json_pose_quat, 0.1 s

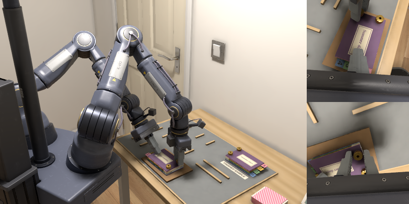R 301 -373 56, 0 0 -100, -60 -80 0, 24. L 312 -269 54, -8 -64 -76, -99 13 0, 0. Base. Camera -619 -853 805, 76 49 -44, 53 -85 -2
{"right": {"position": [0.301, -0.373, 0.056], "rotation": [0.002, -0.950, 0.313, -0.001], "gripper": 0.024}, "left": {"position": [0.312, -0.269, 0.054], "rotation": [0.261, 0.619, -0.705, 0.228], "gripper": 0.000}, "base": [0.000, 0.000, 0.000]}

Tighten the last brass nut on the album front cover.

{"right": {"position": [0.301, -0.373, 0.058], "rotation": [-0.002, -0.987, 0.163, -0.002]}, "left": {"position": [0.311, -0.268, 0.049], "rotation": [0.258, 0.620, -0.706, 0.223]}}
